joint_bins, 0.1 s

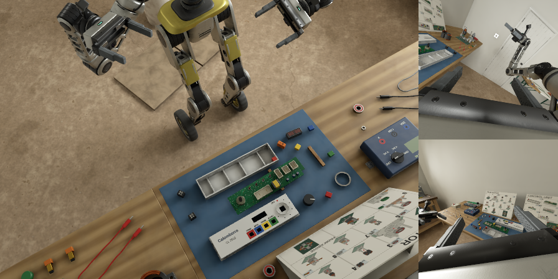R joints 6 48 60 129 -81 78 -16, 352 -366 1265, 88 48 -7, 48 -86 17, 110. L joints 30 37 -24 113 -63 61 -31, 399 47 1104, -1 -100 -8, -93 -2 36, 110. Torso joints 435. Base. Camera 1033 -498 1958, -43 18 -89, 54 84 -9

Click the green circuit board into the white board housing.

128 128 128 128 128 128 128 255 128 128 128 128 128 128 128 255 128 128 128 116
